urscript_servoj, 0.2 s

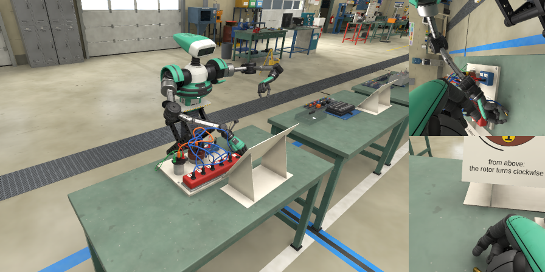R joints 69 33 -92 87 28 -34 103, 575 3 22, 7 56 -82, 99 -12 0, 15, tips 15 25 125, 15 68 125, 7 43 74, -10 40 66, -21 39 60. L joints 87 81 -69 99 136 -83 -114, 449 291 306, 47 -31 -82, 55 84 0, 16, tips 15 -25 124, 15 -69 125, 6 -43 74, -10 -40 66, -21 -39 59. Torso joints 279. Base. Camera 1501 -1133 917, -67 57 -48, 63 78 4
servoj([1.1960, 0.5712, -1.6095, 1.5195, 0.4926, -0.5972, 1.7923]) # right
rq_move(214) # right
set_thumb([0.015, 0.025, 0.125]) # right
set_index([0.015, 0.068, 0.125]) # right
set_middle([0.007, 0.043, 0.074]) # right
set_ring([-0.010, 0.040, 0.066]) # right
set_little([-0.021, 0.039, 0.060]) # right
servoj([1.5250, 1.4058, -1.2081, 1.7274, 2.3675, -1.4468, -1.9963]) # left
rq_move(213) # left
set_thumb([0.015, -0.025, 0.124]) # left
set_index([0.015, -0.069, 0.125]) # left
set_middle([0.006, -0.043, 0.074]) # left
set_ring([-0.010, -0.040, 0.066]) # left
set_little([-0.021, -0.039, 0.059]) # left
set_torso([0.279])
set_base([0.000, 0.000, 0.0000])

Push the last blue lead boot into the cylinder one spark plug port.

servoj([1.2925, 0.5439, -1.6695, 1.5533, 0.5661, -0.7453, 1.7409]) # right
set_index([0.015, 0.069, 0.125]) # right
set_ring([-0.010, 0.041, 0.065]) # right
set_little([-0.021, 0.039, 0.059]) # right
servoj([1.5236, 1.4062, -1.2091, 1.7272, 2.3676, -1.4458, -1.9981]) # left
set_index([0.015, -0.068, 0.125]) # left
set_middle([0.006, -0.044, 0.074]) # left
set_little([-0.021, -0.040, 0.059]) # left
